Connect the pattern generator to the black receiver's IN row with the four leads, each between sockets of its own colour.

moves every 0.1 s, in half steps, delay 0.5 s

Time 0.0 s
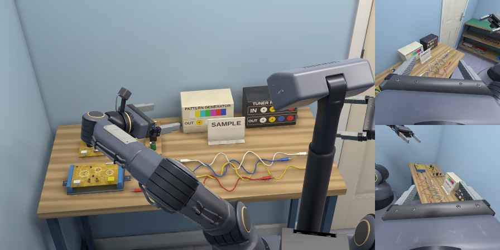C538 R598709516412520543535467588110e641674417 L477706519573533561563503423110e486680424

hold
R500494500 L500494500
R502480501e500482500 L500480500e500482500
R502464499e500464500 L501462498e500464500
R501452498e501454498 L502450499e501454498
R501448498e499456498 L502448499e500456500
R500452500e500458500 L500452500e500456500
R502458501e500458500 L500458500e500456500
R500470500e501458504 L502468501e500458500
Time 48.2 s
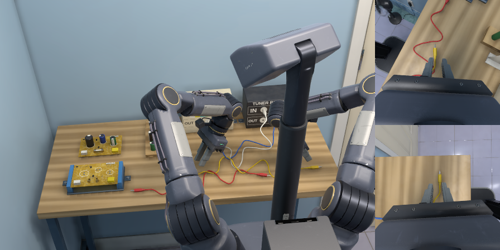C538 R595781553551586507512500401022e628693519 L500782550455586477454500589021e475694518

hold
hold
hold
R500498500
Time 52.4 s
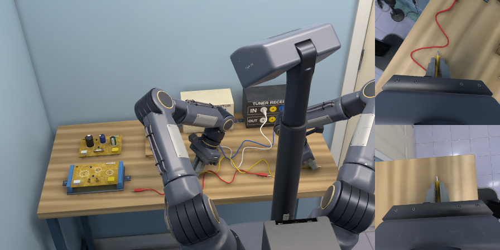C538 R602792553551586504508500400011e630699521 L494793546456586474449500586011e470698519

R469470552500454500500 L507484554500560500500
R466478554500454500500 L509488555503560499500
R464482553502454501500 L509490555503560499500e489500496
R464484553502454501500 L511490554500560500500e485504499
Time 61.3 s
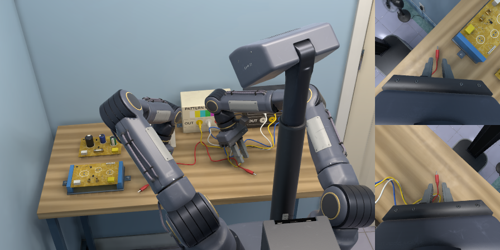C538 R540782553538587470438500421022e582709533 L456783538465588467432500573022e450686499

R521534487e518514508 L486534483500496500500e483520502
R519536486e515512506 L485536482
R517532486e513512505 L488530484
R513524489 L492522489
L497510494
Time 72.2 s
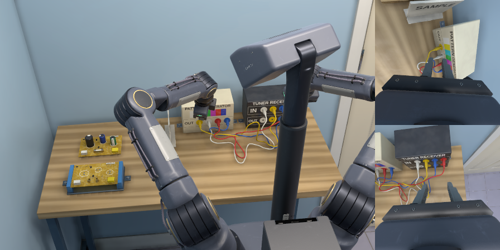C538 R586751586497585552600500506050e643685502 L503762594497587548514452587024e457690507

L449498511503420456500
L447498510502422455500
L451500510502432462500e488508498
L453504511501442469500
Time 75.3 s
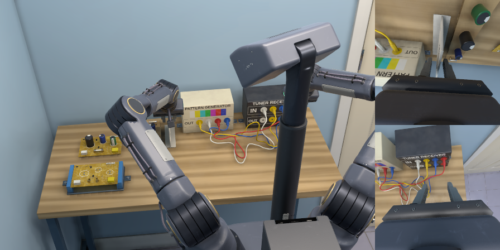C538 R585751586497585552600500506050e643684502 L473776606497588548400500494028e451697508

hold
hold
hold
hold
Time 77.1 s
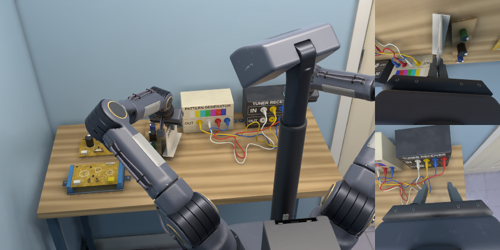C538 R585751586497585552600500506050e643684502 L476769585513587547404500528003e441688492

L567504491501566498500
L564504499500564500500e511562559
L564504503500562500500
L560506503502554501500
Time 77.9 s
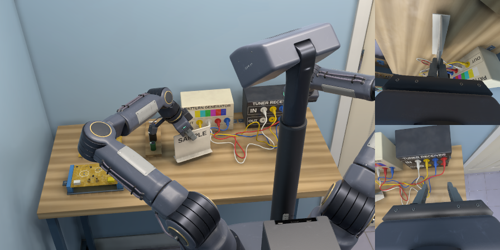C538 R585751586497585552600500506050e643684502 L498771573545588516466501594003e431707494

L512508500
L505502498
hold
L501498498
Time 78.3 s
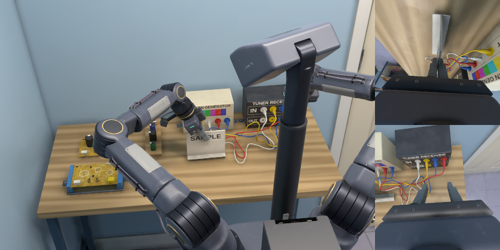C538 R585751586497585552600500506050e643684502 L509774573548588503493501600003e438714505

hold
hold
L512498500
L522498501
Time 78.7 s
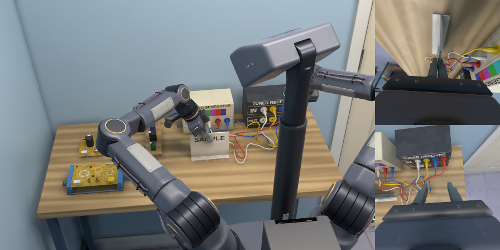C538 R585751586497585552600500506050e643684502 L512775574548588503494500600003e440715507

L535498503
L539498503
L542498503e524508522
L544498503
L540498511501496498500
L536498518501494498500
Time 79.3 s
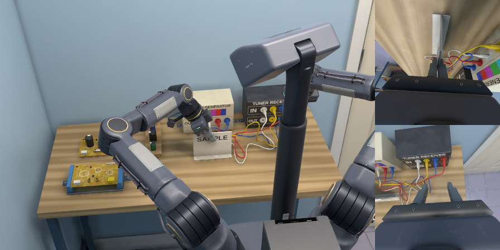C538 R585751586497585552600500506050e643684502 L515775574548588503493500600003e441715508

L522498526500492500500
L512498532500494500500
L503500527500494500500
L501500519
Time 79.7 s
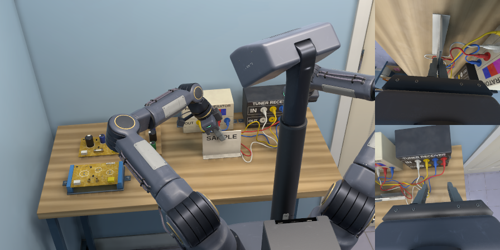C538 R585751586497585552600500506050e643684502 L524775575548588503493500600003e446716512

L499498513503496499500
L500498509
hold
hold
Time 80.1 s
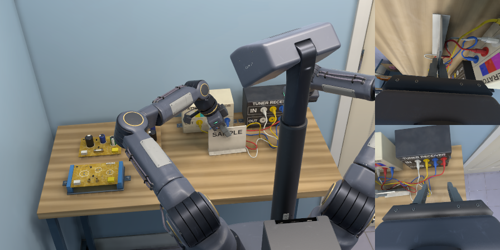C538 R586751586497585552600500506050e643684502 L528775582548588505488500599003e451716516

hold
L498498499500500500513
hold
L501498498
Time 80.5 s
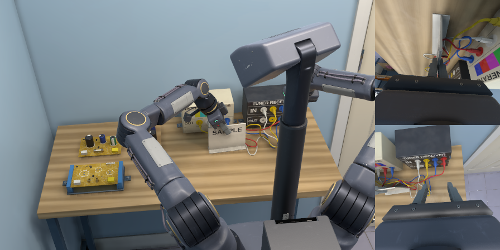C538 R586751586497585552600500506050e643684502 L528775584548587507486500599003e453717518

hold
hold
hold
hold
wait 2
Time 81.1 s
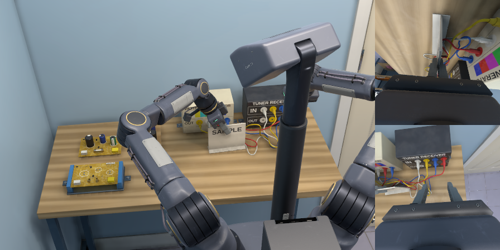C538 R586751586497585552600500506050e643684502 L528775585548587507486500599007e453717518

hold
L499498493500506500500
L499498490500510500484
L500500491
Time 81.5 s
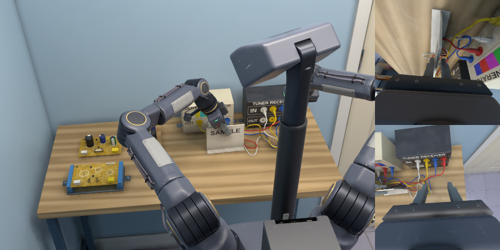C538 R586751586497585552600500506050e643684502 L528775585548587507486500599016e453717518

L500500496
hold
hold
hold
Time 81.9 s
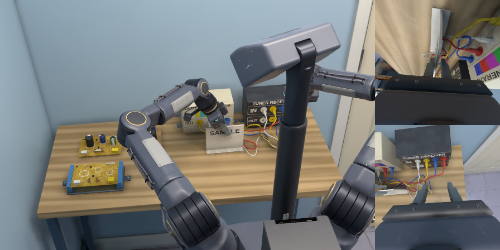C538 R586751586497585552600500506050e643684502 L528775584548587506488500599016e453717518

hold
L498498499500504500500
L497498501500510500500
L497498501500516500500
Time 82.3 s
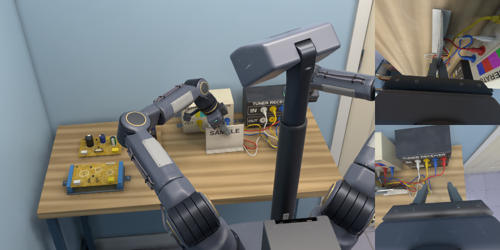C538 R586751586497585552600500506050e643684502 L528775583548587505491500600003e453717518

L495496502500518500500
L494498503500518500500
L495498502500518500500
L497498501502514501500
L497498501502508501500
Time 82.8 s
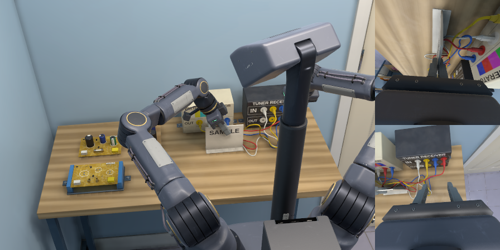C538 R586751586497585552600500506050e643684502 L528776584548587503494500600003e454718518

hold
L498498499501502498513
hold
hold
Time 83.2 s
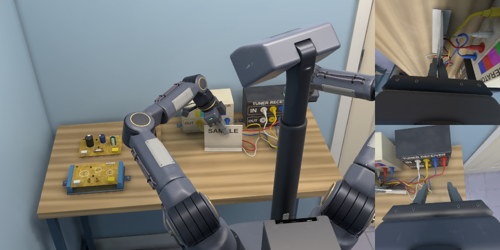C538 R586751586497585552600500506050e643684502 L527775584548587496507501600003e456720520

hold
hold
hold
hold
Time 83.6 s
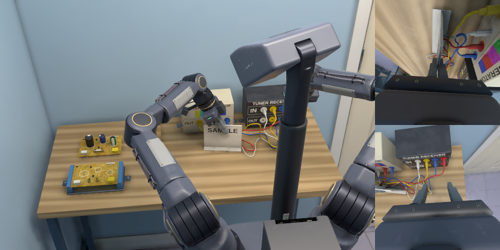C538 R586751586497585552600500506050e643684502 L526775585548587494511500599003e457720521

hold
L501498494500492500500
L501498489500486500500e484500491
hold
L498498495
hold
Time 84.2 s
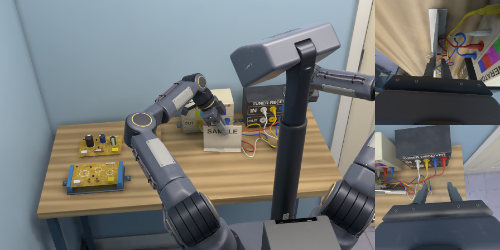C538 R586751586497585552600500506050e643684502 L526775585548587494511500599016e457720521

hold
L501500498500500500484
hold
hold
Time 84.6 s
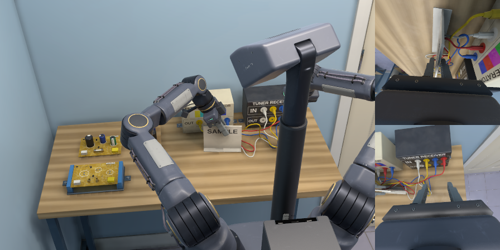C538 R585751586497585552600500506050e643684502 L526775584549587497505500600016e455720519

L499498497
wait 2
L501498498
L509498496500494500500
L517498494500488500500
L529498493502484501500
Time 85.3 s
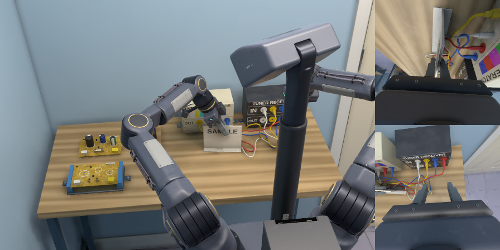C538 R586751586497585552600500506050e643684502 L527776584549587497505500600004e455720519

L539498496500480500500
L543498501500478500500
L537498507500480500500
L522498510
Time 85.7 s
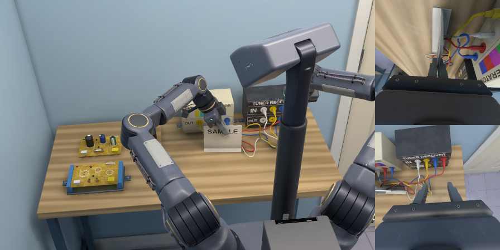C538 R585751586497585552600500506050e643684502 L527775583549587498504500600003e455720519

L505498512
L491498509501506498500
L481498506501510498500
L475498500500514500500
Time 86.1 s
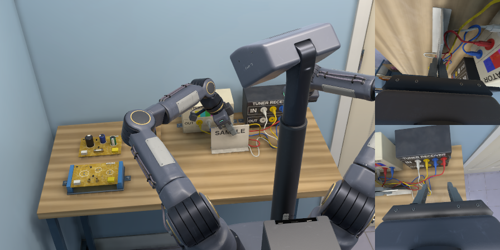C538 R586751586497585552600500506050e643684502 L534775583548588505490500599003e457717520

L475498495500514500500
L479498493500512500500
L483498493500508500500
L489498494502506501500
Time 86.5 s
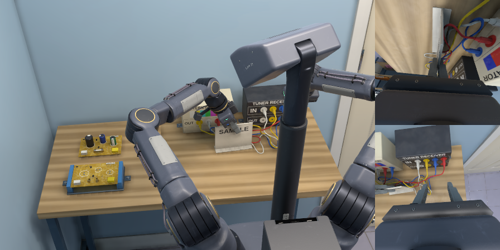C538 R586751586497585552600500506050e643684502 L537775586548587506487500599003e459717521

L494500494
hold
L499498497500500500514
hold
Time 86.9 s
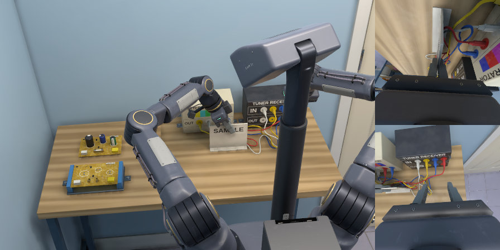C538 R586751586497585552600500506050e643684502 L532775585548587501496500600003e458718521

hold
hold
hold
hold
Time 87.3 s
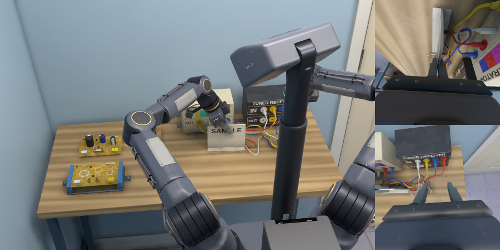C538 R586751586497585552600500506050e643684502 L530775585548588501499500600003e457718520

hold
hold
L488478498500500500511e495500497
L474454497
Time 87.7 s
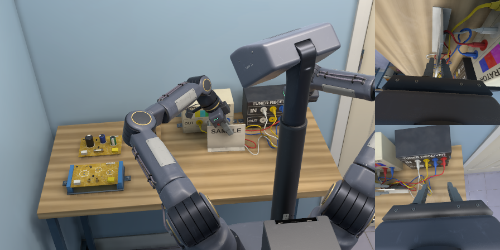C538 R586751586497585552600500506050e643684502 L530775585548588501499500600017e457718520

L462434498
L458426493
L460424482
L464432474
L474448472
L483464477
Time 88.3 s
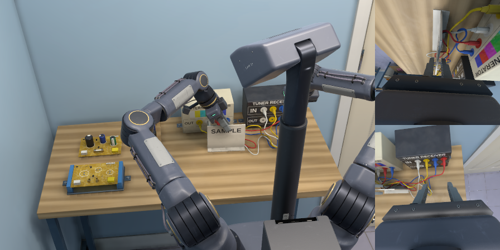C538 R586751586497585552600500506050e643684502 L527769585548588501499500600017e455717519

L491478484
L492486489
hold
L500496496
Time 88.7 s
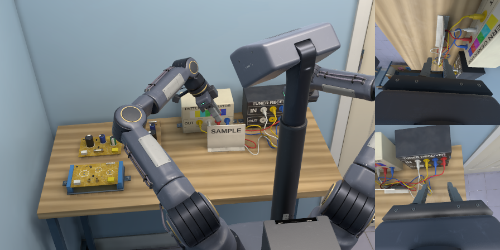C538 R586751586497585552600500506050e643684502 L519755581548588501499500600028e451709514

hold
hold
hold
hold
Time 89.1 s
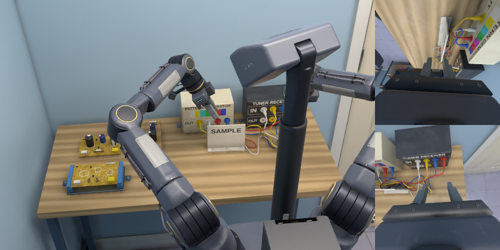C538 R586751586497585552600500506050e643684502 L517750578548588501499500600028e449705511

hold
hold
hold
hold
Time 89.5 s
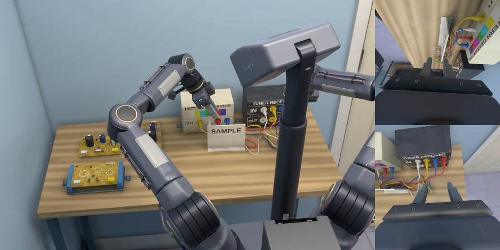C538 R585751586497585552600500506050e643684502 L517750578548588501499500600028e448705510

hold
hold
hold
hold
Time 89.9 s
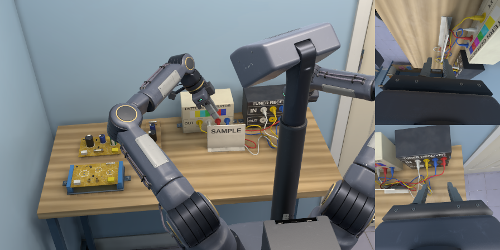C538 R585751586497585552600500506050e643684502 L517750578548588501499500600028e448705510

done
